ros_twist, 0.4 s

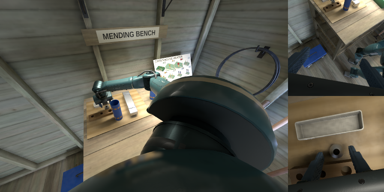R 582 -333 59, 28 -15 -95, -48 -88 0, 55. L 377 246 345, 16 -67 -73, -98 -20 -2, 110. Base. Head -57 41. Camera 75 -71 577, 41 -63 -66, -84 -54 0

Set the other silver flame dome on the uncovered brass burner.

right_twist: {linear: {x: -0.001, y: -0.001, z: -0.072}, angular: {x: 0.00, y: 0.00, z: 0.00}}
right_gripper: {position: 0.055}
left_twist: {linear: {x: 0.000, y: 0.000, z: 0.000}, angular: {x: 0.00, y: 0.00, z: 0.00}}
left_gripper: {position: 0.110}
cmd_vel: {linear: {x: 0.000, y: 0.000}, angular: {z: 0.000}}
head: {pan: 0.00, tilt: 0.00}
